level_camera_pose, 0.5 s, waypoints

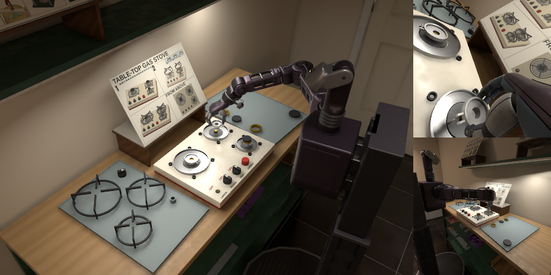R 42 962 1273, 0 100 0, -100 0 -9, 41, tips 13 11 105, 20 65 105, 5 64 105, -9 35 47, -18 35 43. Base. Camera 1873, 0 64 77, 100 0 0
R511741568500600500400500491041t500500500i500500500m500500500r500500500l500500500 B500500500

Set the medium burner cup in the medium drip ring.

R510743568500600500400500492026t501516498i499492499m500492498
